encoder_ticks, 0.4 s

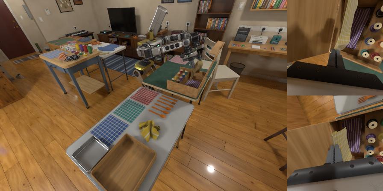R joints 108 36 -92 73 -94 79 -55, 619 -217 247, 47 3 -88, -88 -5 -47, 2. L joints 106 0 -86 54 82 -80 -34, 609 -45 246, 46 -13 -88, -89 -5 -46, 2. Torso joints 292. Base. Camera 899 -1179 728, -52 57 -63, 78 63 -7
3281,2459,1001,2881,982,2952,1417,2,3249,2048,1064,2660,2986,1142,1664,2,292,0,0,2048

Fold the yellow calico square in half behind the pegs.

3240,2431,997,2814,936,2865,1388,3,3210,2009,1055,2561,2940,1225,1607,4,292,0,0,2048
